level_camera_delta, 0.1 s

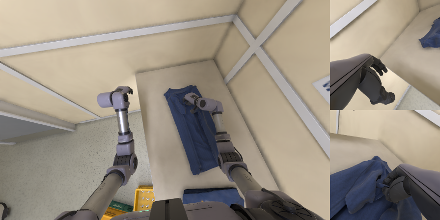R 160 764 350, -8 100 4, -51 -8 86, 0, tips 16 52 119, 22 61 126, 5 58 125, -11 52 122, -29 54 110. L -244 669 350, 1 100 5, -16 5 -99, 58, tips 15 -10 124, 24 -83 125, 5 -83 125, -14 -83 122, -36 -84 110. Base. Camera 802, 0 93 36, 100 0 0

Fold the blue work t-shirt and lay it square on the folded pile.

R506495504500495500500t505526483i498472487m500487494r500500500l500499500 L500500500500500500501t500500500i500500500m500499501r500499500l500500500
